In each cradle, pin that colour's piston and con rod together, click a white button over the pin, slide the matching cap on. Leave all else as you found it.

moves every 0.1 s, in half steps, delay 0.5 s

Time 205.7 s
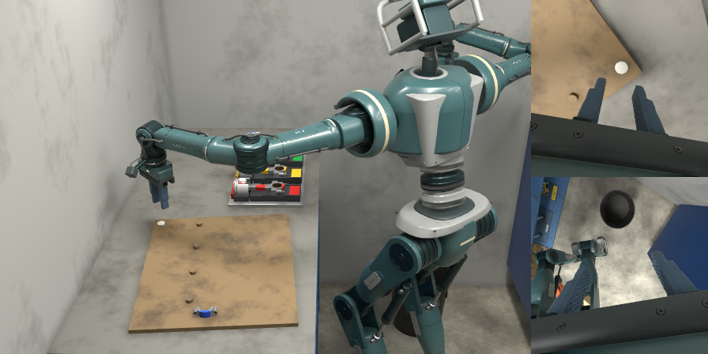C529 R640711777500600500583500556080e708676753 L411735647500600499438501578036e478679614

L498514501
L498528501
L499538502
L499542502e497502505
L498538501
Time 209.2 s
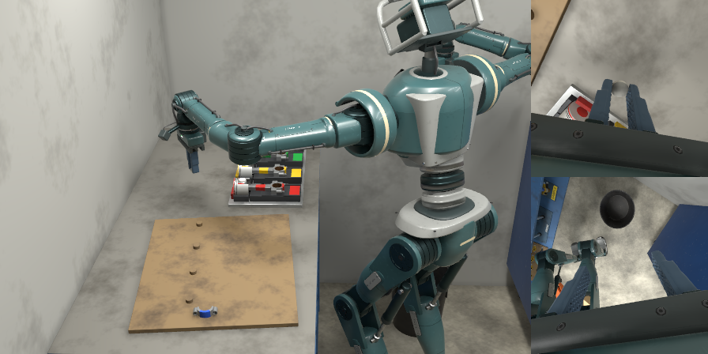C529 R640711777500600500583500556080e708676753 L437728692501600499464501593020e474679628

L569500621500526500500e514496607
L571500622502526499500
L571500621502524499500
L568502619502520499500
L564506612500516500500
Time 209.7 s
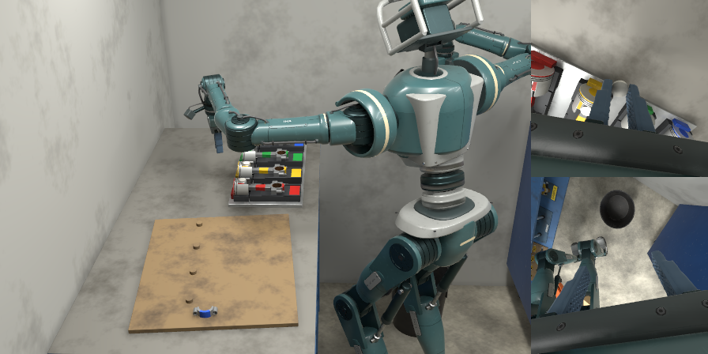C529 R640711777500600500583500556080e708676753 L452728721501600499485502599020e472680647

L558510599500512500500
L541518571502508499500
L523522541502504501500
L507518517
hold
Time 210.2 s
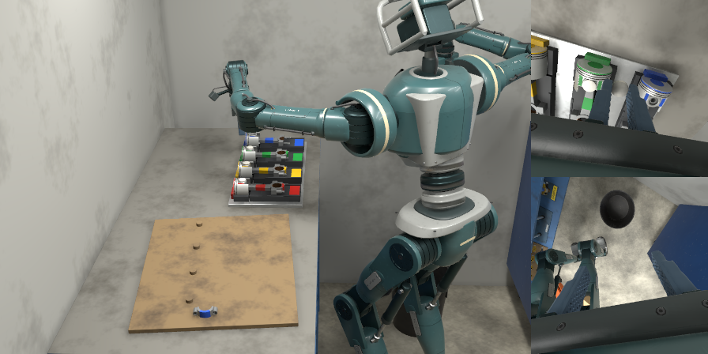C529 R640711777500600500583500556080e708676753 L472729755502600498507502600020e482680682

hold
hold
L500510500499500496500
L502520499496500495500
L502524499
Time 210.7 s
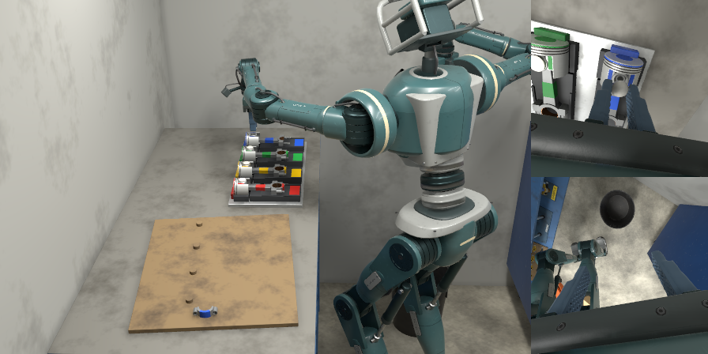C529 R640711777500600500583500556080e708676753 L478732765501600499511501599020e489681692

L500520500
L500512500
hold
hold
L500500500499500498510
L500500500499500498509
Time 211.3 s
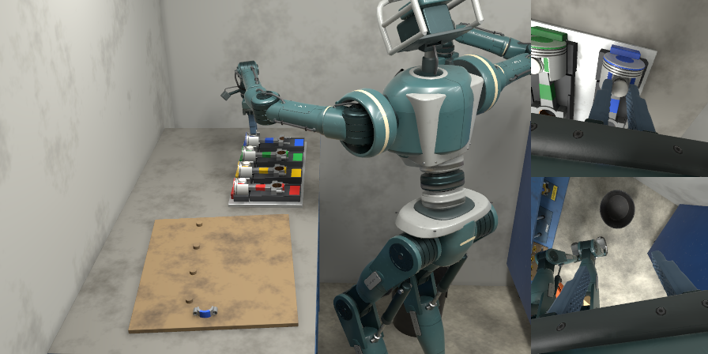C529 R640711777500600500583500556080e708676753 L478736765504600497511502599020e490683693

hold
hold
L500498500
L500490500504500505500e490488495
L500480500505500509500
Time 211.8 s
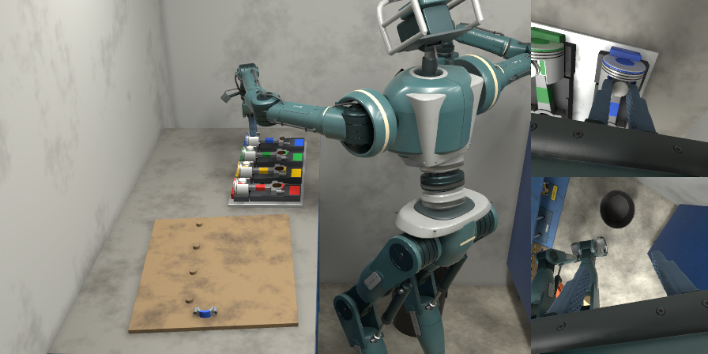C529 R640711777500600500583500556080e708676753 L478737765504600497511502599024e490684693

L500484500
hold
hold
L500500500
L500500500501500502471
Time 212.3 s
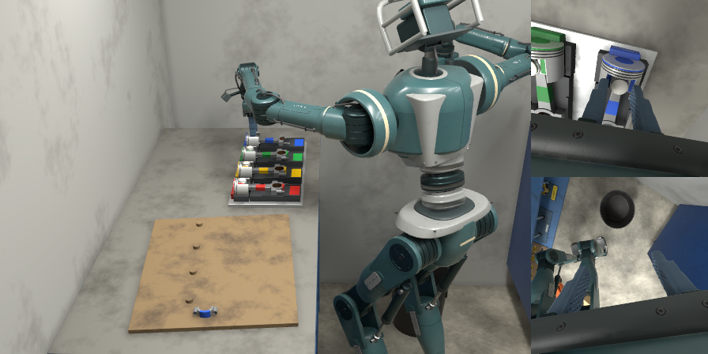C529 R640711777500600500583500556080e708677753 L478736766502600498511501599029e490683693

hold
hold
hold
hold
hold
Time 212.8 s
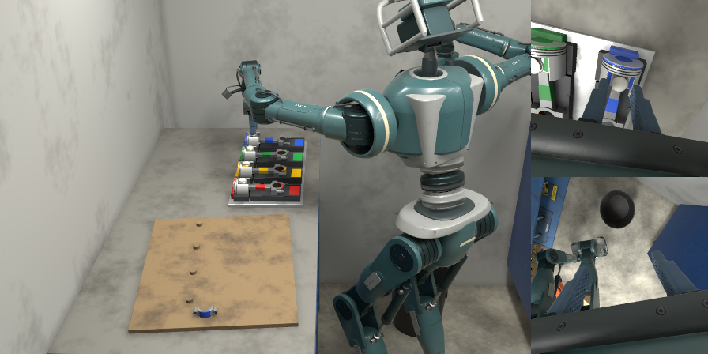C529 R640711777500600500583500556080e708677753 L478734766500600499511501599029e489681692

hold
L500506500
L500512500
L500512500
L500504500
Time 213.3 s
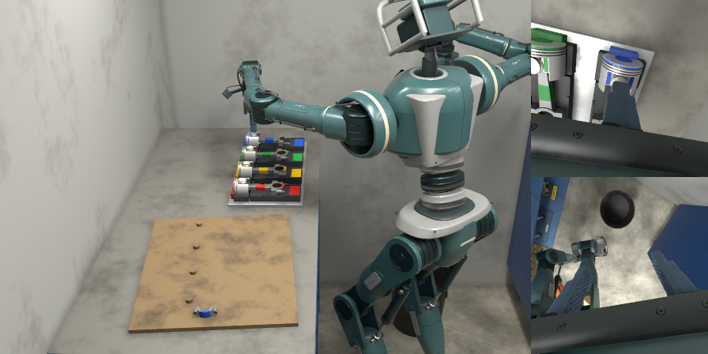C529 R640711777500600500583500556080e708677753 L478734766500600499511501599000e489681692

hold
hold
L500508500
L500514500
L500520500
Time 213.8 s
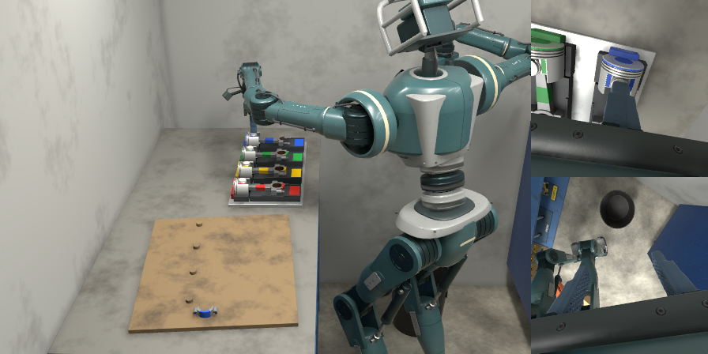C529 R640711777500600500583500556080e708677753 L478736766500600499511501599000e489682692

L500526500
L500532500
L499536498
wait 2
L499514496497500497540
L498492488497500497540
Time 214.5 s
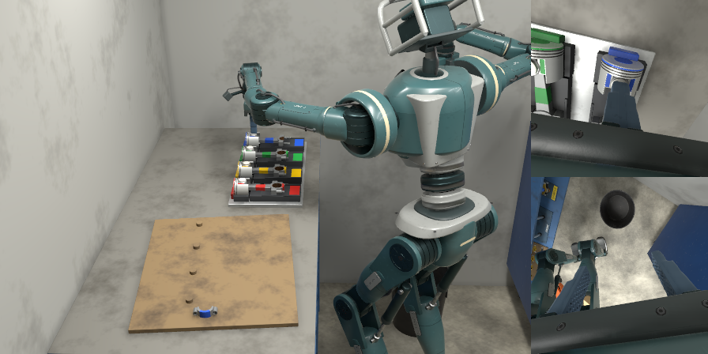C529 R640711777500600500583500556080e708677753 L478736766499600500511500599000e489683692

L493470456498502499540
L488452420500506500540
L482460386502512499540e436486386
L481480370500518500540e442490371
L481494364499522498535
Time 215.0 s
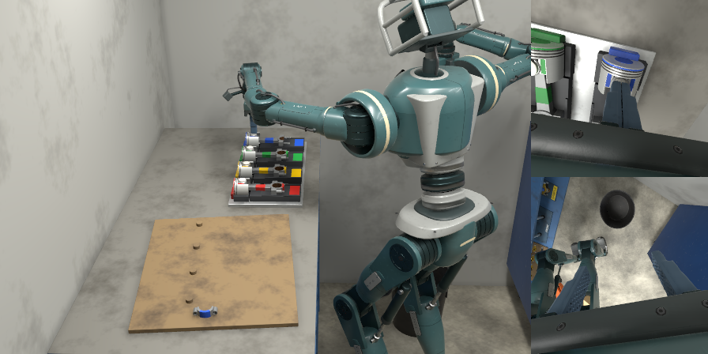C529 R640711777500600500583500556080e708677753 L478736765500600500511500599004e489683692

L481498364499524498500
L480498362499524498500
L480500362498526501500
L481500364498528501500
L481500364499528498500
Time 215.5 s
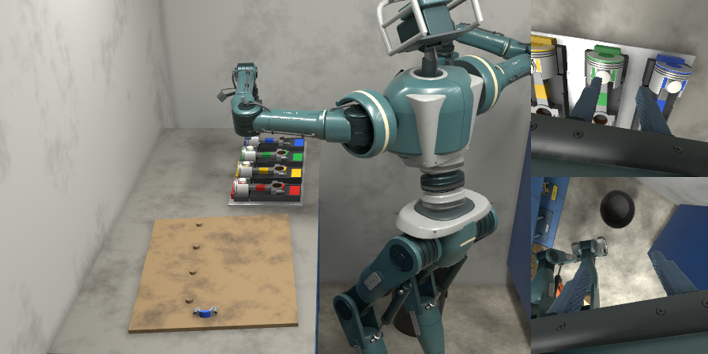C529 R640711777500600500583500556080e708677753 L474729741499600500521501598050e476680670

L480500362499530498500e530484367
L480500362499530498500
L481502364498532501500
L481502364498532501500
L480500366500532500500
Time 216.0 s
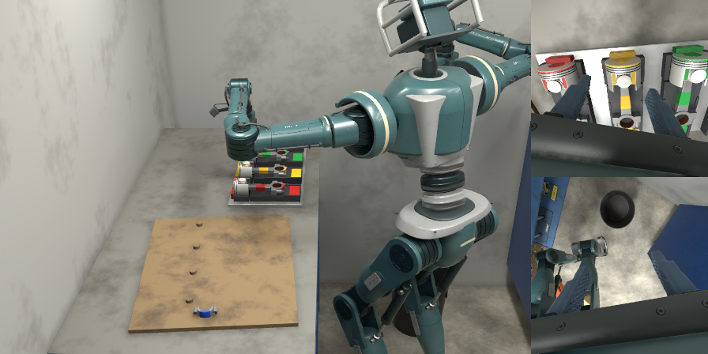C529 R640711777500600500583500556080e707677753 L470728706499600500543501590071e473681635

L481498364499532498500
L481500364499532498500e582488414
L482500365498532501500e585492424
L482500365498532501500e583492437
L481500364498532501500e578494449
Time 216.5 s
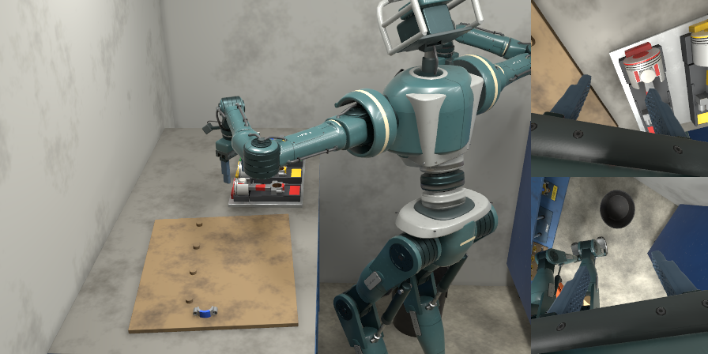C529 R640711777500600500583500556080e708676753 L465729670500600500566500575071e485676601

L480500366500532500500
L480500366500532500500
L482500365500532500500
L484500365498530501500
L482500365498528501500e534502488
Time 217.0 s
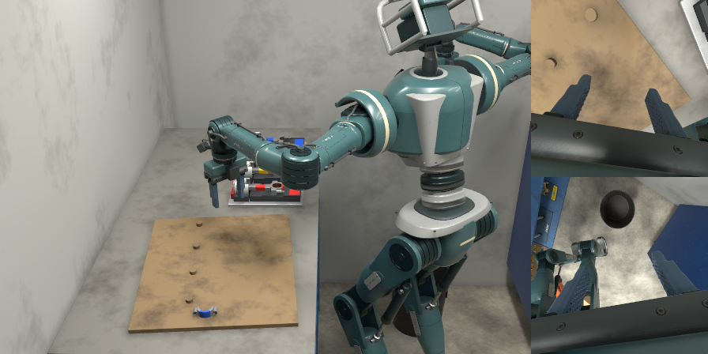C529 R640711777500600500583500556080e708676753 L460728635500600499584500554071e506673580

L480500366498528501500e522508491
L480500366500528500500
L482502365500526500500
L482504365498524501500
L481506370498522501500
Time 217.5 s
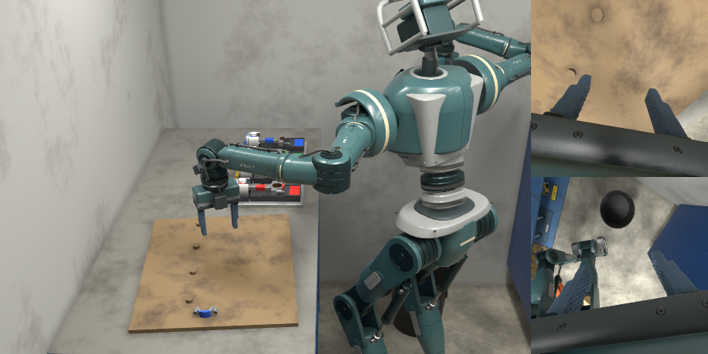C529 R640711777500600500583500556080e708676753 L455728600500600500596500529071e523671571

L481520383498518501500
L485534402499514502500
L488542439
L492540475498504501500
L494526495
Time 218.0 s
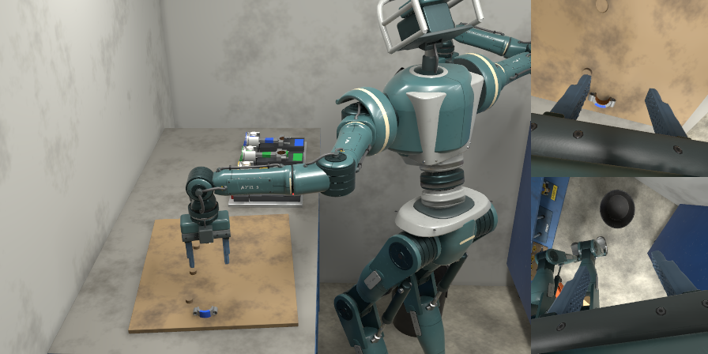C529 R640711777500600500583500556080e708676753 L450729561501600500600499505071e524673571

hold
hold
hold
hold
L501514502
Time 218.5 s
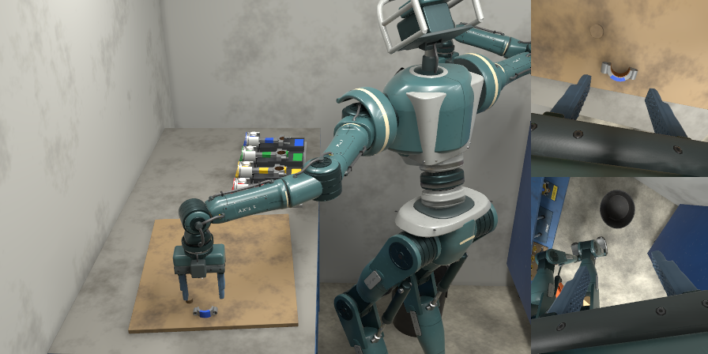C529 R640711777500600500583500556080e708676753 L448737547501600500600499498071e518677573

L501530502
L501540502
L500542500
L500538500
L500530500
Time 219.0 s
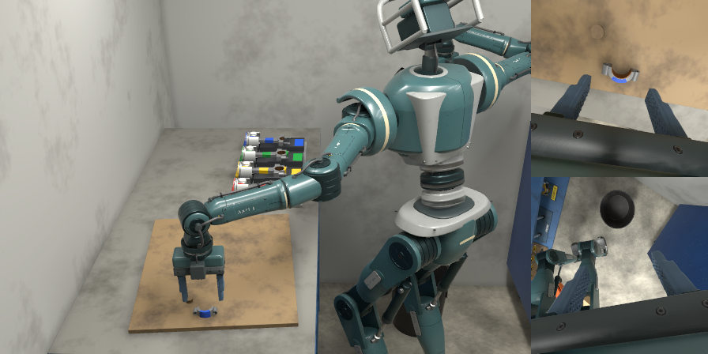C529 R640711777500600500583500556080e708676753 L448738547501600499600499498071e518677573

L501518502
L500506500
hold
hold
L500500500500500500460
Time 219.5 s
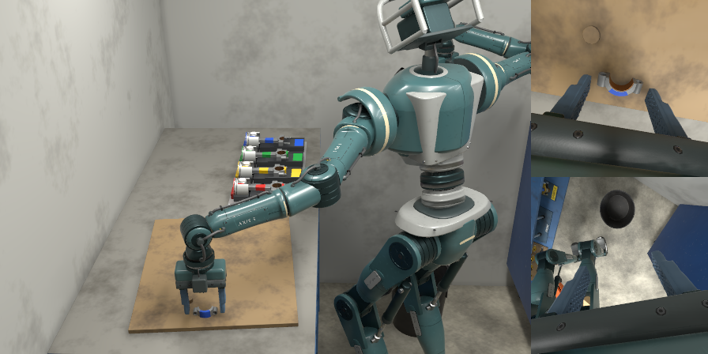C529 R640711777500600500583500556080e708676753 L448748547501600499600499498071e517681573

L500500500500500500460
L500500500500500500460
L500500500500500500460
L500500500500500500490
L500500500500500500490
L500500500500500500490
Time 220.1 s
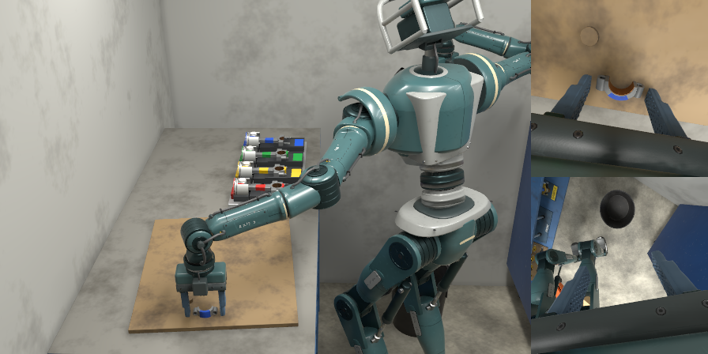C529 R640711777500600500583500556080e708676753 L448749547501600499600499498062e517682574

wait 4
L500478500
L501452504
L505422517500496500500
L513406536500492500500
L522416571500488500500
L531440601500484500500
L538468622502482499500
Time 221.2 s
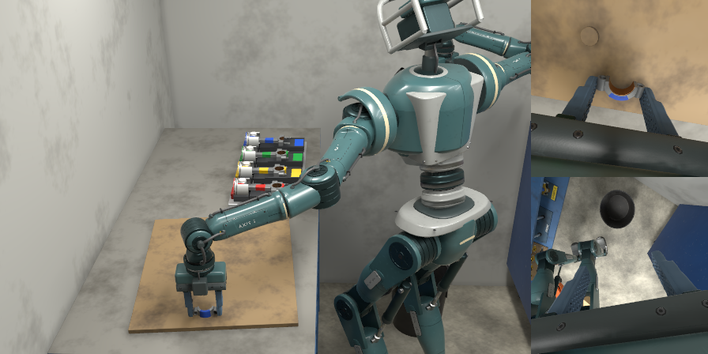C529 R640711777500600500583500556080e708676753 L448746547500600499600500498056e518680573

L542488629502478499500
L542500631502476499500
L543502633502476499500
L541502634502476499500
L541502634502474499500e485502505
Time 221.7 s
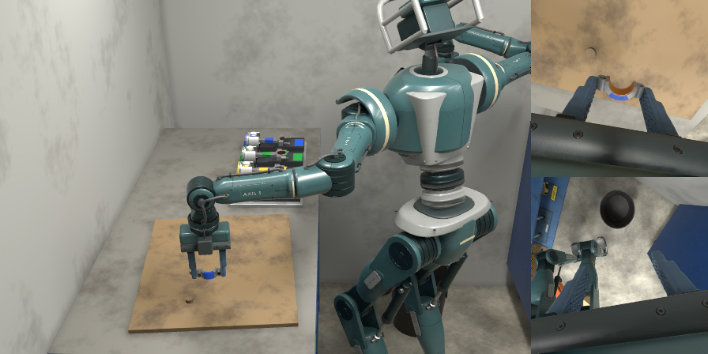C529 R640711777500600500583500556080e708676753 L452728561500600498600500506056e527672570

L541502634502472499500e475504506
L541500634502470499500e461502510
L541500634502470499500e445500517
L542502636502470499500e432502523
L542502636502470499500e420504531
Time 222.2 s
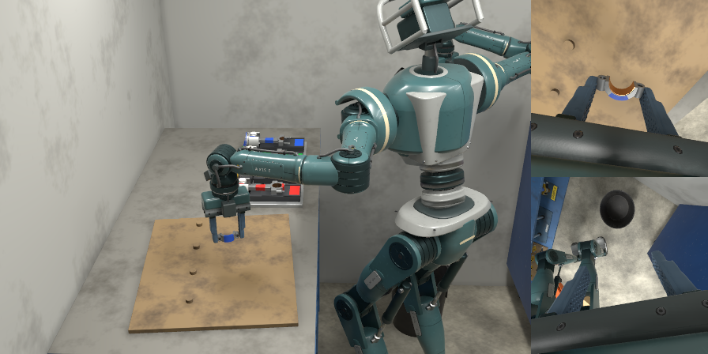C529 R640711777500600500583500556080e708676753 L464727598499600498596501528056e532670568

L541502634502470499500e405508546
L539500634502470499500e395510560
L539500634502470499500e388514578
L540500636502470499500
L539500634502470499500
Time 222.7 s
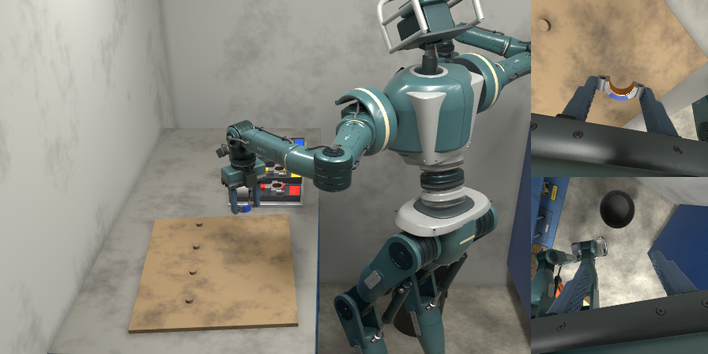C529 R640711777500600500583500556080e708675753 L474727628499600498586501550056e522670572

L541498634502468499500
L541498634502468499500
L542500631502470499500
L542500631502472499500e450516649
L544500631500472500500
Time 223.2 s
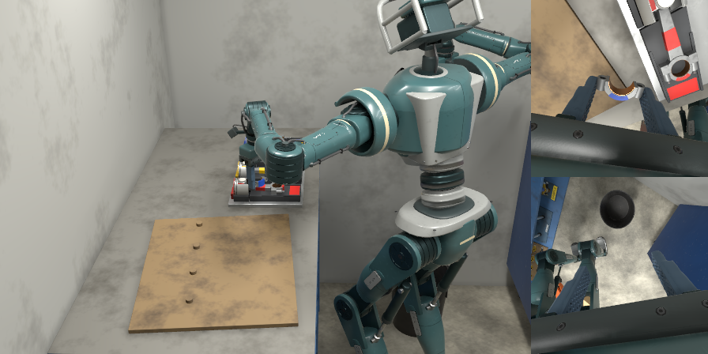C529 R640711777500600500583500556080e708676753 L485727666499600499568501573056e489674595

L542498631501472502500
L544500631502474501500
L544500631502474499500
L544500629502476499500
L542500629502478499500
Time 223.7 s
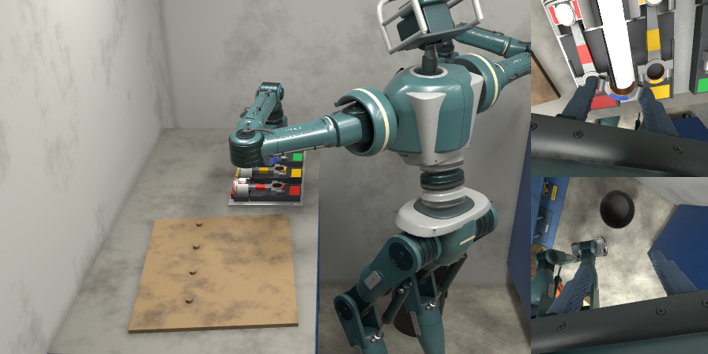C529 R640711777500600500583500556080e708676753 L495727697500600499549501587056e474679625

L542506629502478501500e549498625
L539518626502480501500e557500616
L532542605502484501500e552510589
L524564578502488499500e544524562
L511564543502492499500
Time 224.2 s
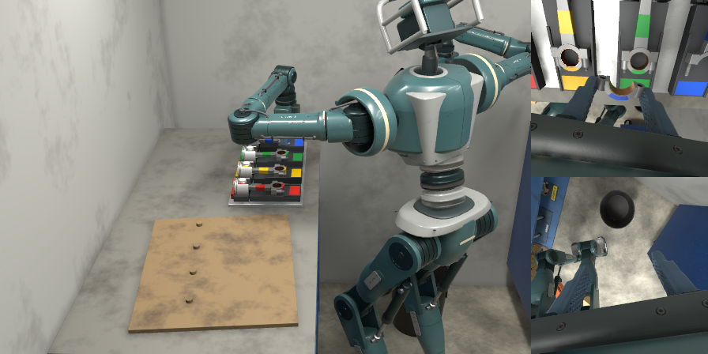C529 R640711777500600500583500556080e708676753 L506727731500600499527501596056e475682664

L500552515
L496532501
L498512499
hold
hold
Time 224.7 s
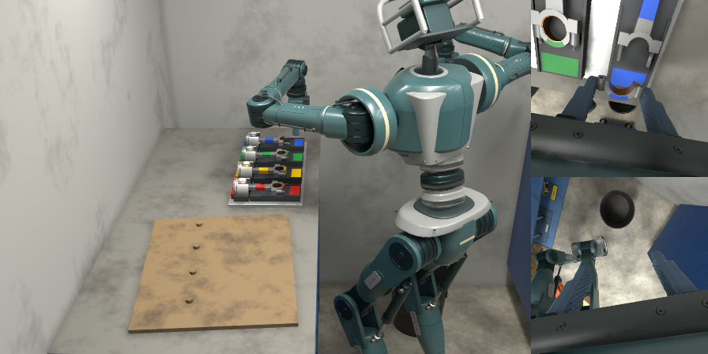C529 R640711777500600500583500556080e708676753 L515735759500600499511501599056e488684690

hold
L500508500499502498500
L499516502
L492516502499500498500
L484508503
L478502503
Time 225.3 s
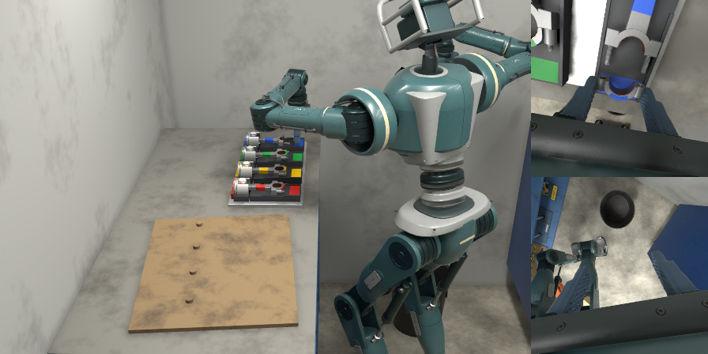C529 R640711777500600500583500556080e708675753 L515742761500600500510500600056e489687691

L475500501
L475500501
L476500503
L478500503
L482500501
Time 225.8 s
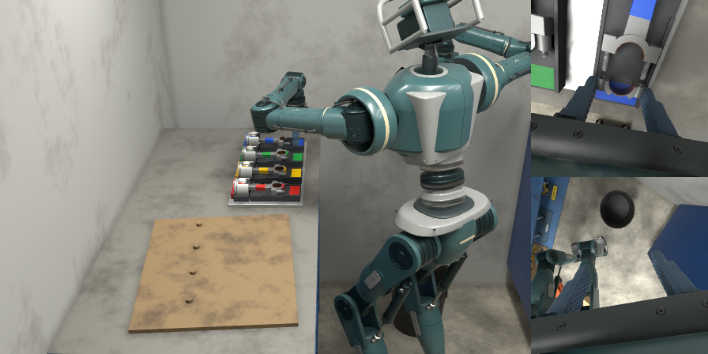C529 R640711777500600500583500556080e708675753 L514744762501600500510500599056e489688691

L488500502
hold
L496500501500500500500
hold
hold
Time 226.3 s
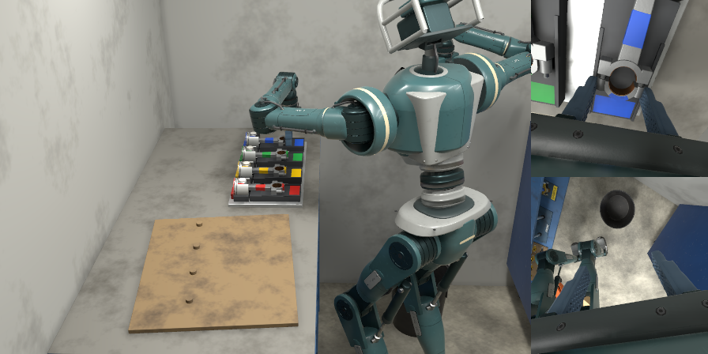C529 R640711777500600500583500556080e708675753 L508744762501600500510500599056e488688690

L498502499500500500515
hold
L500500500
hold
hold
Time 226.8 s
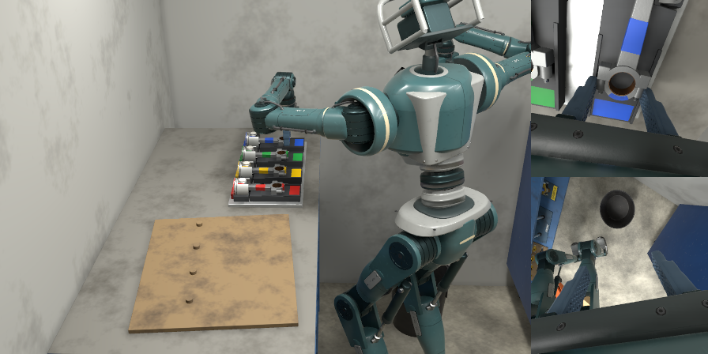C529 R640711777500600500583500556080e708675753 L507744762502600499510500599056e488688690

hold
L500478500
L503452497
L511422488
L524404476e486452488
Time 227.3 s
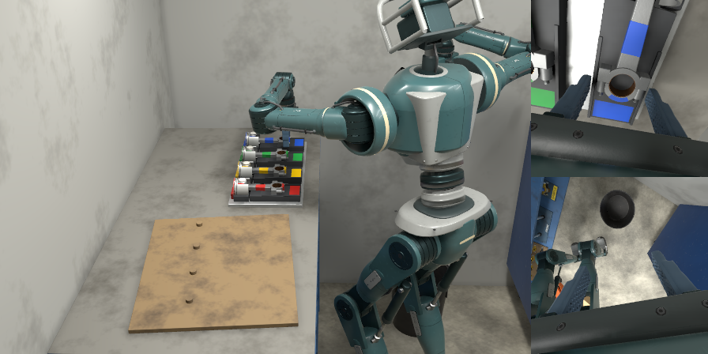C529 R640711777500600500583500556080e708675753 L506744762502600499510500599071e488688690

L540394460
L555396448
L560406442500500500500
L556422443e490446482
L543442455e493448483
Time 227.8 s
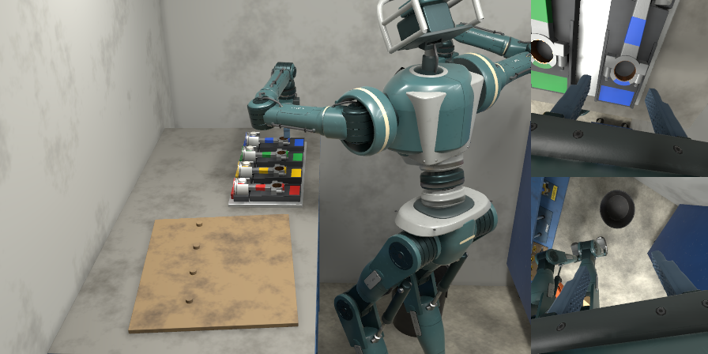C529 R640711777500600500583500556080e708675753 L508733761501600500510500599071e487685689

L530462470e500454492
L516484485
hold
hold
L500500500
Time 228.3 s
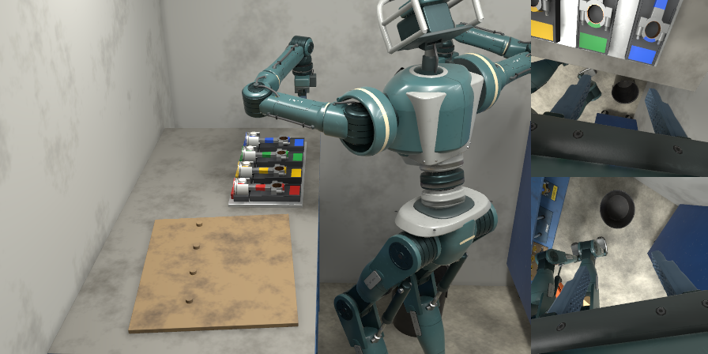C529 R640711777500600500583500556080e708675753 L521709748501600500510499599071e484672685

hold
hold
hold
hold
hold
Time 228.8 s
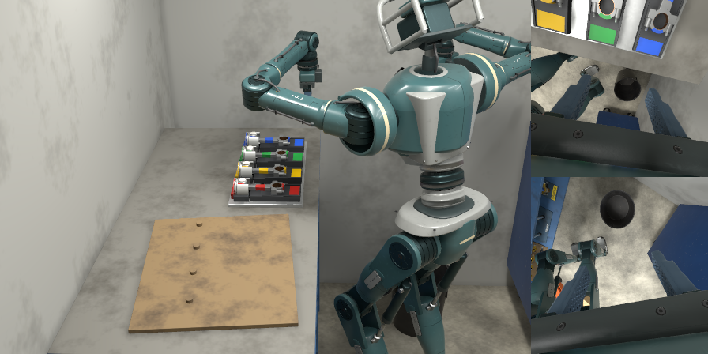C529 R640711777500600500583500556080e708675753 L524706745501600500510500600071e483666683

hold
hold
hold
hold
hold
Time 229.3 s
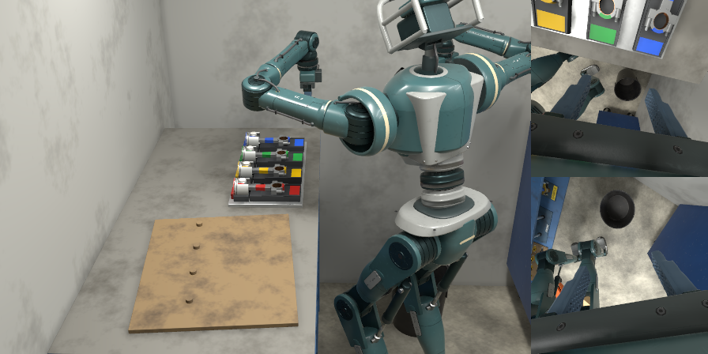C529 R640711777500600500583500556080e708675753 L524706745501600500510500599071e483666683

hold
hold
hold
hold
hold
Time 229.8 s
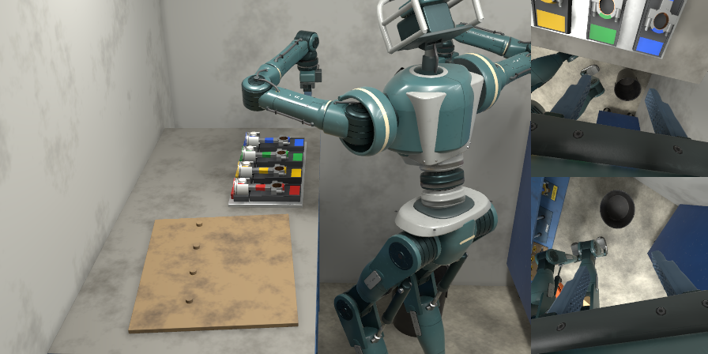C529 R640711777500600500583500556080e708675753 L524706745501600500510500599071e483666683

done
